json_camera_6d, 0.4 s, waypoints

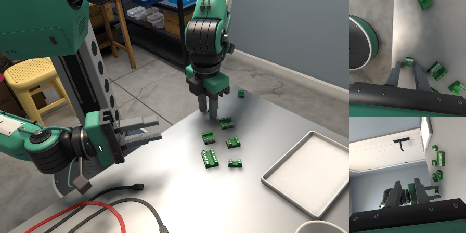R -42 24 536, 98 -21 5, 12 75 65, 29. L 89 -17 717, 11 75 65, 59 48 -65, 30. Camera 473, -12 -76 -64
{"right": {"position": [-0.042, 0.024, 0.536], "rotation": [0.173, 0.630, -0.757, 0.123, 0.749, 0.651], "gripper": 0.029}, "left": {"position": [0.089, -0.017, 0.717], "rotation": [0.802, -0.456, 0.384, 0.586, 0.480, -0.653], "gripper": 0.030}}

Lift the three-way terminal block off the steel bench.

{"right": {"position": [-0.041, 0.024, 0.536], "rotation": [0.173, 0.630, -0.757, 0.123, 0.749, 0.651], "gripper": 0.029}, "left": {"position": [0.090, -0.017, 0.717], "rotation": [0.803, -0.453, 0.388, 0.585, 0.475, -0.657], "gripper": 0.000}}
